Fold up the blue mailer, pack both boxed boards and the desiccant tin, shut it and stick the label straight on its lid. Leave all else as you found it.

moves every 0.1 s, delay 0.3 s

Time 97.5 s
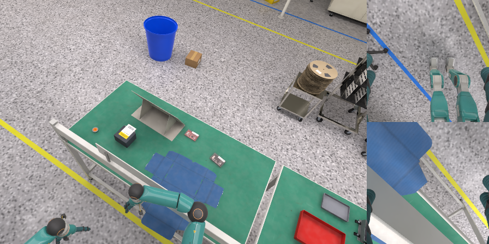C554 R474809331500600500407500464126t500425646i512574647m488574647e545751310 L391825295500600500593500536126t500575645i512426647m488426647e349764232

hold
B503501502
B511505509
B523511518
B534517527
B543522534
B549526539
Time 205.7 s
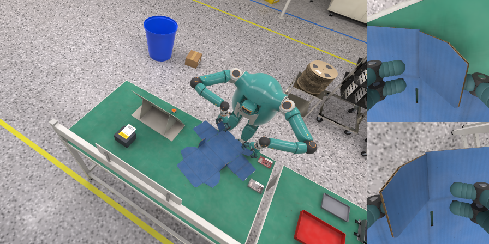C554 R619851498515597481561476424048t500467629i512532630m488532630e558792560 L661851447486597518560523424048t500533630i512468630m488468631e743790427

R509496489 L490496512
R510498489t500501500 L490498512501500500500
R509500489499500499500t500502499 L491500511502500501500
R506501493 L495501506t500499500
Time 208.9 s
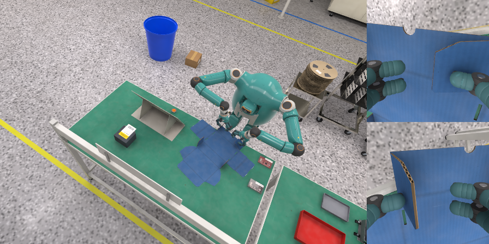C554 R621848495521595478566470431048t500466631i512532630m488532630e558792561 L644853472472591530563541434048t500533631i512468630m488468631e731801426

R505508495495500495500 L501504499
R504508496495500495500 L501503499
R503508497496500496500
R502509498497500497500
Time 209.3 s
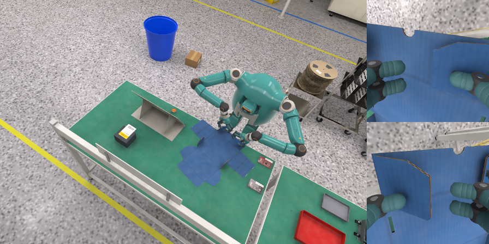C554 R624850491527592472564461433047t500467631i512532630m488532630e558797563 L644855472468588534560547436048t500533631i512468630m488468631e734803427

R502509498497500497500
R501507499
R500504499499500499500
Rt500499501 Lt500502500
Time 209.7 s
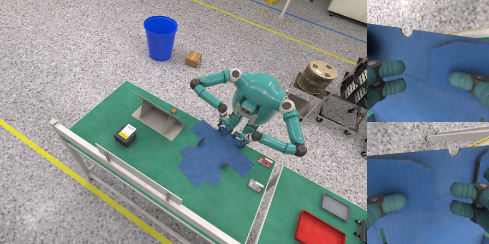C554 R626854490532589467561454436047t500467631i512532630m488532630e558801566 L644855472468588534561547436047t500532631i512468630m488468631e734802427

hold
hold
R499493501504501504500 L504493495497500496500t500503500
R497485504509501509500 L509486490492501492500
R493484508510500510500 L512485486491501491500
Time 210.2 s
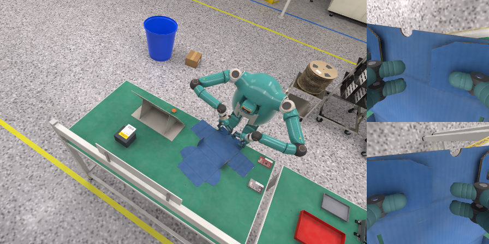C554 R626855490533588466561452436047t500467631i512532630m488532630e558801566 L644855472468588534561547435047t500532631i512468630m488468631e734802427

R488490514508500508500 L514490486492500491500
R484496517506500506500 L515495485493500493500t500499499
R481499515505500505500t500500498 L514498483494500495500
R475501503503500503500 L506501477497500497500t500498499
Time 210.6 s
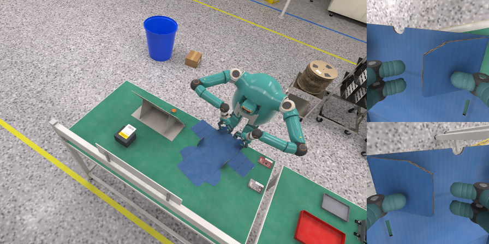C554 R623850493522595476565468431047t500467632i512532630m488532630e558794560 L649851467478594524564533431050t500535631i512468630m488468631e732795425

R469502490502500502500 L496502470499500498500
R469503474503500502500e502494491 L489503462
R477502462504500504500 L488503457
R493501454506500507500 L498504454
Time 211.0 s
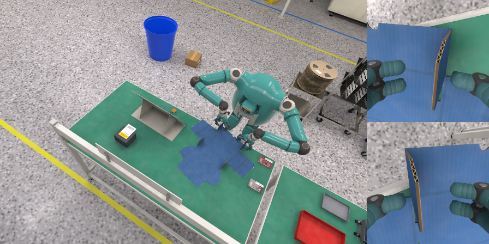C554 R613850497516597482566476429047t500467630i512532630m488532630e557791565 L653850457484597517566524429048t500533630i512468630m488468631e734793425

R506502452508500509500 L511504454
R512504455508500509500 L519504454
R511507462507500508500 L520505455e515494502
R506515478504500505500 L519505456
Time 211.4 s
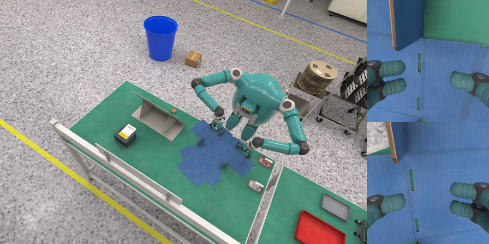C554 R606851480509599490567486427047t500467630i512532630m488532630e564790545 L650851439485597518566523429048t500533630i512468630m488468631e735793425

R502521493 L518506458
R499521501 L513512472
R499515501 L506516486499500500500
R500511500 L502516496
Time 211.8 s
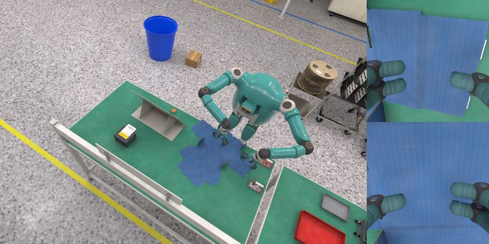C554 R609856467500600499568499427047t500467630i512532630m488532630e573792532 L658854419484597518566524429048t500533630i512468630m488468631e740791426

R500510500 L501512499
Ri500501501 L500506500
R500508501t500501501m500501502 L499503500
Lt500501501
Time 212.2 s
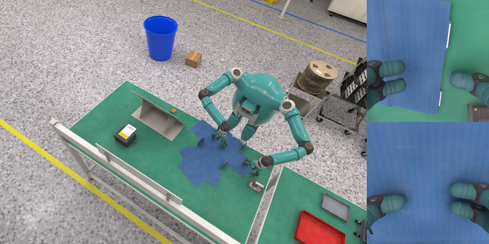C554 R609861467500600498568498427047t500466629i512531629m488531630e573794532 L661860413484597517566523429048t500533630i512468630m488468631e740794426

Ri500502502 Lt500501501
Rt500502502i500502503
Rm500502503 L497501503
L494501506t500501501
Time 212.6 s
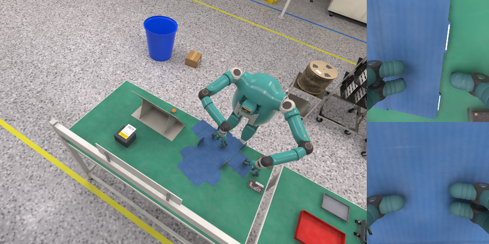C554 R609861467501600498568498427047t500466629i512531629m488531629e573794532 L661860413485597517566523429047t500532629i512468630m488468631e740794426

Rt500502502i500503503 L492500507
Rt500502502 L492499507
Rm500503503 L494495505
L495491504
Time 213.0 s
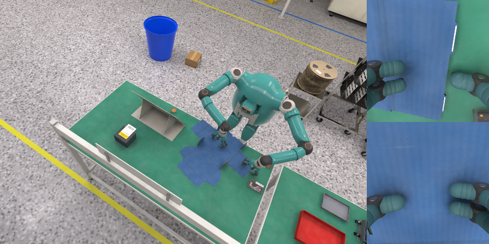C554 R609861467501600498568498427047t500467629i512531630m488531630e573794532 L659860415485597517566523429048t500533629i512468630m488468631e739795426

Rt500502501i500504503 L495488503t500497500
L495487503t500495499
Rt500502501m500504503 L494486504t500494498
L493486506t500493498
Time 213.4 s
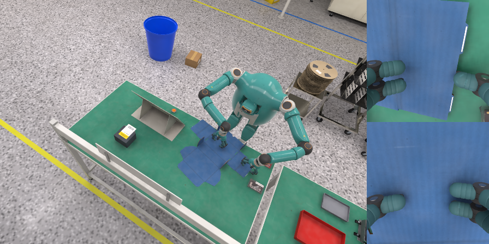C554 R609861467501600498568498427046t500467630i512531630m488531630e573794532 L658857416485597517566522429053t500538631i512468630m488468631e739794426

Ri500505503 L491485508t500491498
L489485510t500490498
Rm500505503 L487486512t500489497
Ri500506503 L487488512
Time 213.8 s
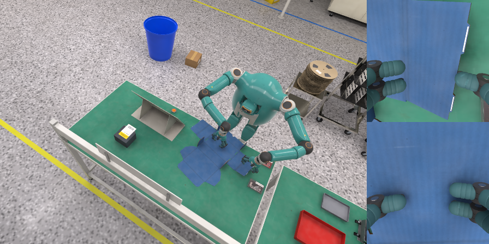C554 R609861467501600498568498427046t500468630i512531630m488531630e573794532 L657851417485598516567522429053t500538631i512468630m488468631e738791426

L495493504t500488498e499494499
L505499493
Rt500500501m500505503 L512508486t500493500
Rm500505503 L516516483t500503501
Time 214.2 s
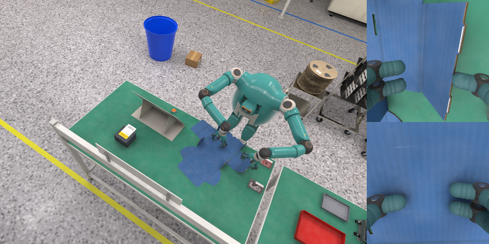C554 R609861467501600498568498427046t500468630i512531630m488531630e573794532 L654846420485598516567522429047t500532628i512468630m488468631e736789425

Ri500506504 L514523485t500506501
Rt500499501 L510526488t500506501
L505524493
L500519499t500502500
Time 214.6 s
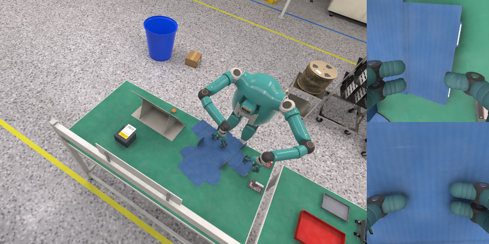C554 R609861467501600498568498427046t500468630i512531630m488531630e573795532 L660852414484597517566523429044t500529629i512468630m488468631e740791426

Rt500499501m500506503 L495511504
L491503507
Rt500498502i500507504 L489500510
L488501511
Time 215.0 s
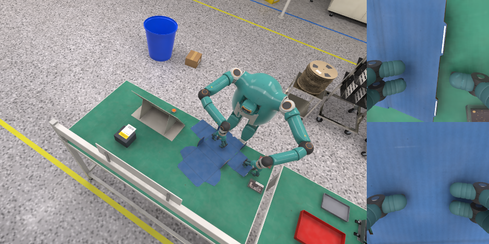C554 R609861467501600497568498427046t500468630i512531630m488531630e573795532 L660860413484597517566523429048t500533629i512468630m488468631e740794426

L489501509
L492499507
Rt500497502i500508503 L496494504
Rm500507503 L498490502
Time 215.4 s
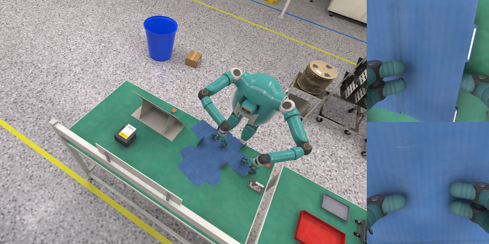C554 R609861467501600498568498427046t500468630i512531631m488531631e573795532 L656860418484597517566523429048t500533629i512468630m488468631e737795426

L498487501
L497485501
L496484502
L495484503e497490499
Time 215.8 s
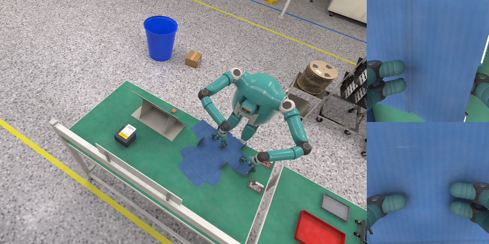C554 R609861467501600498568498427046t500468630i512531631m488531631e573795532 L655856420484597517566523429048t500533629i512468630m488468631e737794426

Ri500509504 L494484505
Ri500509504 L492483507t500499500
Ri500509503 L491483509
L489480510
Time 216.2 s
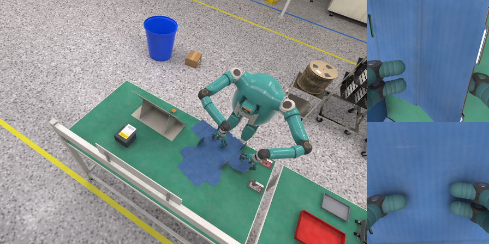C554 R609860467501600498568498427046t500468630i512531631m488531631e573794532 L653849421484597517566523429048t500533630i512468630m488468631e735790425

L487479512t500499500
Rm500507502 L485480514
L484481515
Rm500507502 L482482517
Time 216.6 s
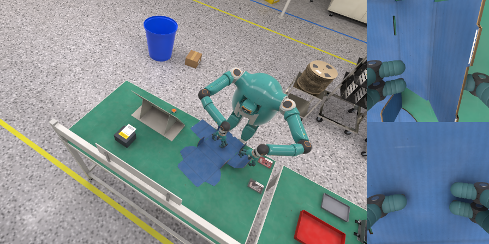C554 R609861467501600498568498427046t500468630i512532631m488531631e573794532 L648840426484597517566523429049t500534630i512468630m488468631e732787425

L480485518
L480488519t500498500
L480491520
L479494520e479495501
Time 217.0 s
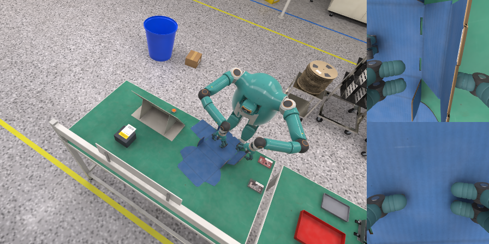C554 R609861467501600498568498427047t500468630i512532630m488533631e573794532 L641832434484597517566523429049t500534630i512468630m488468631e724785425

L480498519
Ri500507504m500505503 L482499516
Rm500504503 L489500509
L496501503
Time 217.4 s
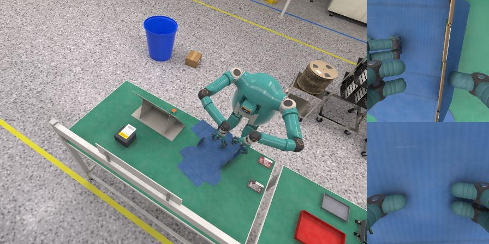C554 R609861467501600498568498427047t500468630i512532630m488533631e573794532 L633829443485597517566523429048t500533630i512468630m488468631e715783425

Ri500507503
Rt500497502 L500501499
Rm500504502
Lt500500501
hold
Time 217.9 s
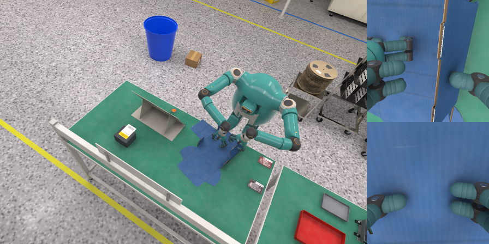C554 R609860467501600497568498427047t500468630i512532631m488533631e573794532 L630829446485597517566523429047t500532630i512468630m488468631e712784426

L499502498t500501501
Rm500503502
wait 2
L512501486
L525503473
L531506468
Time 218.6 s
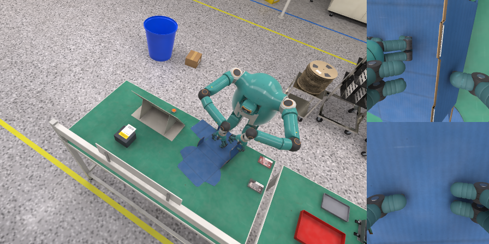C554 R609860467501600498568498427047t500468630i512532631m488533631e573794532 L630829446485597517566523429048t500533631i512468630m488468631e712784426

Rm500502502 L530509468
L528511469t500500501
L527509470t500500499
L524497474e521492501
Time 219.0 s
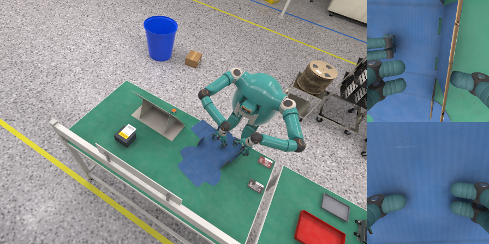C554 R609860467501600498568498427047t500468630i512532631m488532631e573794532 L640831435484597517566523429048t500533631i512468630m488468631e725785425

L519482480t500499498
Rt500498502 L506470492
L495465502t500500499
L494478505
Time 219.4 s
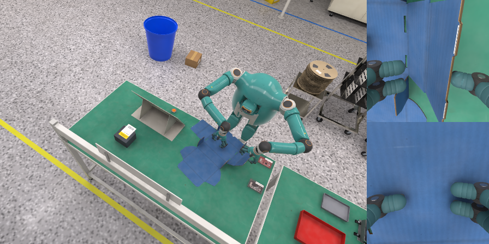C554 R609860467501600498568498427047t500467630i512532631m488532631e573795532 L651831423484597517566523429048t500533630i512468630m488468631e734782425

hold
Rt500498502i500506503
hold
Rm500501502 L499500499
